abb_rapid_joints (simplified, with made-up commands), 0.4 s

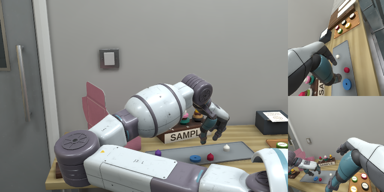R joints 93 33 -18 130 67 -81 69, 635 -31 310, 7 78 -63, 94 15 29, 119, tips 21 -14 152, 30 130 154, 6 130 155. L joints 122 70 -72 120 81 -65 -5, 703 274 99, 23 19 -95, -61 79 1, 20, tips 21 -30 153, 23 -87 155, 8 -54 93. Torso joints 276. Base. Camera -534 402 660, 95 9 -31, 8 -100 -2
T_ROB_R: MoveAbsJ [92.8,33.5,-17.6,130.4,67.1,-81.0,68.8], v10, fine, tool0;
T_ROB_R: g_MoveTo 119.0;
T_ROB_R: Set_thumb [21.3,-13.6,151.9];
T_ROB_R: Set_index [29.9,129.6,153.6];
T_ROB_R: Set_middle [5.7,130.3,154.5];
T_ROB_L: MoveAbsJ [122.1,69.8,-72.4,120.4,81.1,-65.1,-5.3], v10, fine, tool0;
T_ROB_L: g_MoveTo 20.4;
T_ROB_L: Set_thumb [21.5,-29.7,153.0];
T_ROB_L: Set_index [22.6,-86.6,155.1];
T_ROB_L: Set_middle [8.4,-54.3,92.7];
Set_torso [276.4];
Set_base [0.0,0.0,0.0];

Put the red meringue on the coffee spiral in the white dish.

T_ROB_R: MoveAbsJ [92.7,33.5,-17.5,130.4,67.2,-80.9,68.8], v10, fine, tool0;
T_ROB_R: Set_thumb [21.2,-13.5,151.9];
T_ROB_R: Set_index [30.0,129.5,153.6];
T_ROB_L: MoveAbsJ [119.0,68.3,-73.6,120.3,75.8,-62.7,-2.3], v100, fine, tool0;
T_ROB_L: g_MoveTo 20.1;
T_ROB_L: Set_thumb [21.6,-29.5,153.0];
T_ROB_L: Set_index [22.4,-85.6,155.0];
T_ROB_L: Set_middle [8.4,-54.6,92.6];
Set_base [-0.1,0.0,0.0];
